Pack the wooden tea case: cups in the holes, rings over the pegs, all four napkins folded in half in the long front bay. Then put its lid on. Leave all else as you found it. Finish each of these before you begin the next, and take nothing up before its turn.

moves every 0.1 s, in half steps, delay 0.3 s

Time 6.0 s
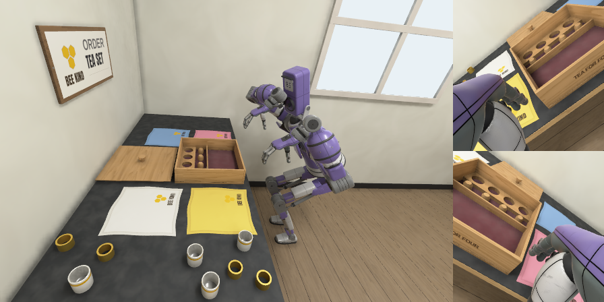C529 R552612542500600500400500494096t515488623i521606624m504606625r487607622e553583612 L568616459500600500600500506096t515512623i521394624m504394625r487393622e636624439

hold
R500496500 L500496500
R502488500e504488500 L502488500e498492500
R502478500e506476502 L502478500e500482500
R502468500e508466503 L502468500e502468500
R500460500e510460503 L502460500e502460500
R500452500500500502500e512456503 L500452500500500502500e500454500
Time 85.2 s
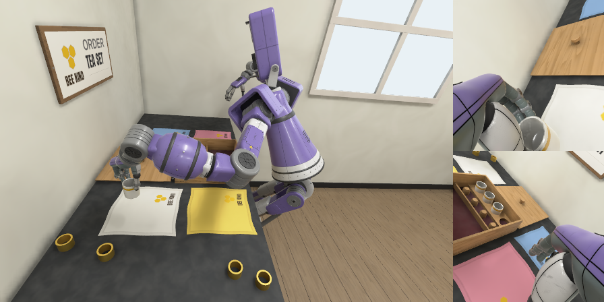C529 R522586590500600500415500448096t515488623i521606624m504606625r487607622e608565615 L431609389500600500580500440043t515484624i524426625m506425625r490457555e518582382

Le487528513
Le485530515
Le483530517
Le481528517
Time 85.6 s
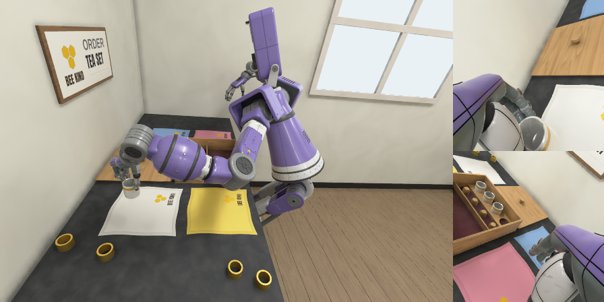C529 R522586590500600500415500448096t515488623i521606624m504606625r487607622e608565615 L431609389500600500580500440043t515484624i524426625m506425625r490457555e515588385

Le481528519
L500500502500502500500e483524517
L503500512500506500500e492508506
L507504524500514498500e502500500
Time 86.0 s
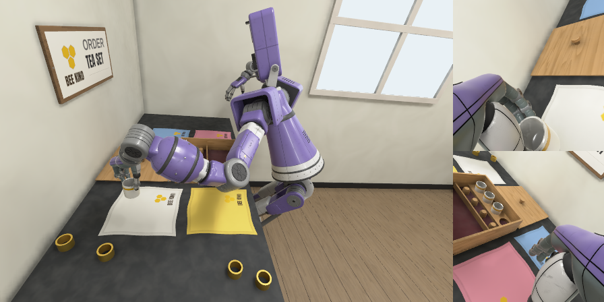C529 R522586591500600500415500448096t515488623i521606624m504606625r487607622e608565615 L431609389500600500580500440043t515484624i524426625m506425625r490457555e512593388

L510504533500522500500
L513504543500526500500
L513506551500530500500
L513506555500534500500
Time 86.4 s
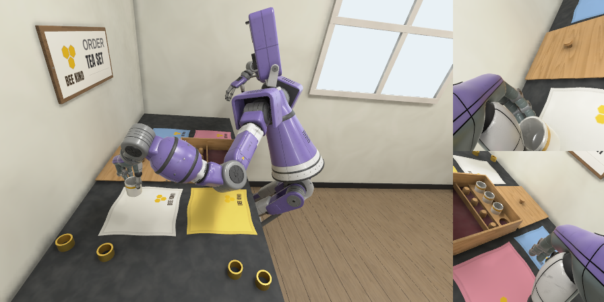C529 R522586591500600500415500448096t515488623i521606624m504606625r487607622e608565615 L432609393500600500575500434043t515484624i524426625m506425625r490457555e511595389

L516506557500534500500
L515504553502534500500
L515506553502534498500
L513506553500534498500
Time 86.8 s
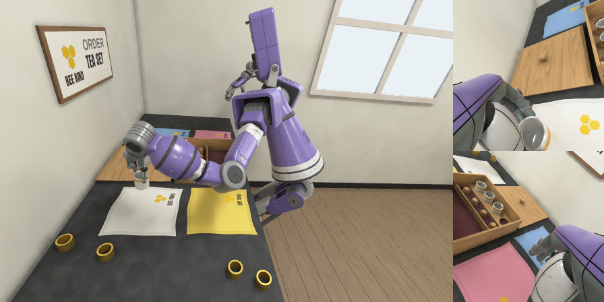C529 R522586591500600500415500448096t515488623i521606624m504606625r487607622e608565615 L435611404500600499558500418043t515484624i524426625m506425625r490457555e510596390

L513506555500534500500
L513504555502534500500
L513504551502534500500
L513504551502534500500t500483497i500509498m499510497
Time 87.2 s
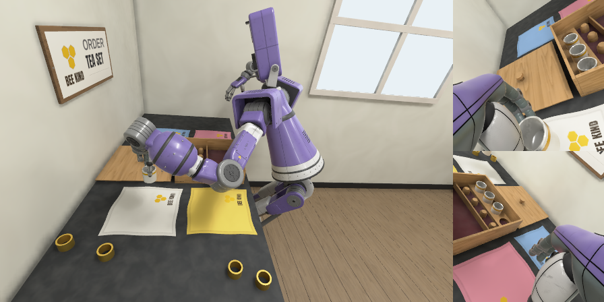C529 R522586590500600500415500448096t515488623i521606624m504606625r487607622e608565615 L438612416500600499534499406043t515484624i524426625m506425625r490457555e508596391

L513504553500534500500
L511504551500534500500
L511502551502534500500
L511502549502534500500
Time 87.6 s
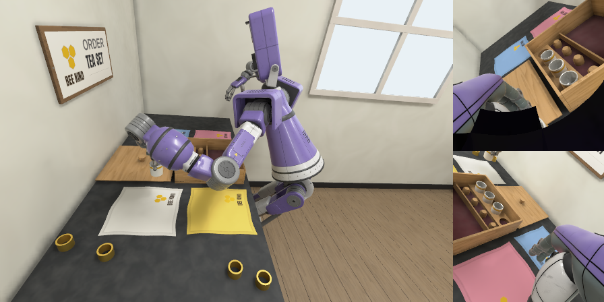C529 R522586590500600500415500448096t515488623i521606624m504606625r487607622e608565615 L441613428500600500509500400043t515484624i524426625m506426625r490457555e505594391

L513502547500534500500e478466499
L513502545500534500500e476464501
L513502543502532500500
L511502543502532500500
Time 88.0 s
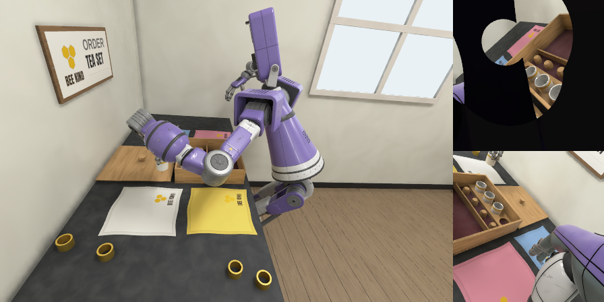C529 R522586591500600500415500448096t515488623i521606624m504606625r487607622e608565615 L444614439500600500482500402043t514484624i524427625m506426625r490457555e500590392

L512502539500534500500
L512500539500534500500
L512500539502534500500
L512500539502534500500e468518532
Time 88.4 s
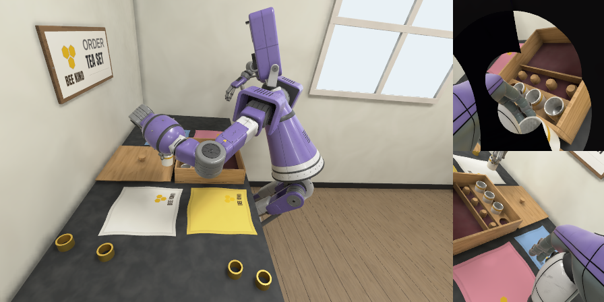C529 R522586591500600500415500448096t515488623i521606624m504606625r487607622e608565615 L446614449500600499458500409043t514484624i524427625m506426625r490457555e495583393

L512500537500534500500t502482497m500509497e468508532
L512500535500532500500e470506532
L512500537502534500500e470508534
L512502537502534498500e470504534
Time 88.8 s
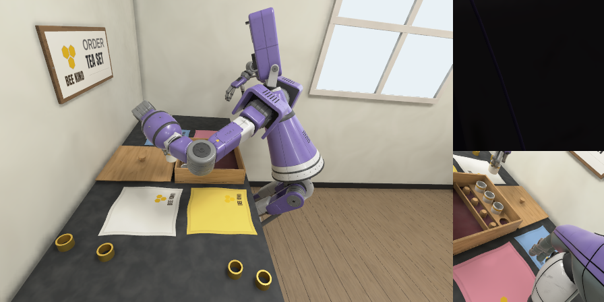C529 R522586590500600500415500448096t515488623i521606624m504606625r487607622e608565615 L449614457500600500436500423043t514484624i524427625m506426625r490457555e487586400

L512500537500534500500e470502536
L512500537500534500500e470500536
L512500537500534500500e472498536
L510500535500534500500e472496538
